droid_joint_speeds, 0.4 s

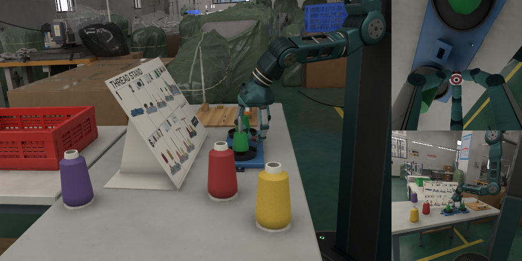R joints 7 -17 106 -26 -57 -137, 325 -70 794, 0 0 -100, -75 66 0, 20, tips 0 -19 152, 16 9 151, -15 9 151. Torso joints 769. Base. Camera 941 764 1145, -43 -85 -30, -88 47 -6

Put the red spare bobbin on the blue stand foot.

[0.01, 0.01, -0.07, -0.01, 0.06, 0.02, 0.96, 0.000, 0.000, 0.000, 0.000, 0.000, 0.000, 0.000, 0.000, 0.000, 0.000, 0.000, 0.000, 0.000]
